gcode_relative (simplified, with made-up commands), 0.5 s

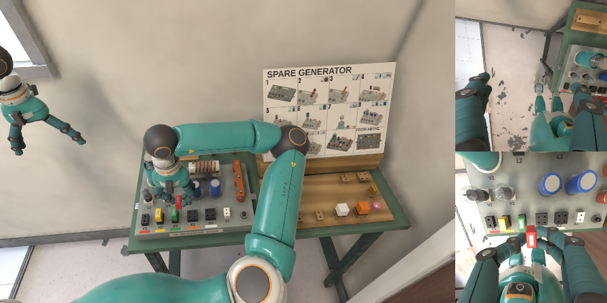R 371 -86 970, 0 -1 -100, -8 -100 1, 9, tips 0 -13 144, 12 13 146, -12 13 146. L 507 216 1110, 0 0 -100, 0 -100 0, 126, tips 0 75 145, 12 -74 147, -12 -74 147. Base. Camera -43 -159 1621, 65 -10 -75, -17 -99 -1

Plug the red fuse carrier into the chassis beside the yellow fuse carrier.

T1 G91 G1 X9.8 Y93.3 Z-16.9 A0.0 B0.1 C0.5 S0.0
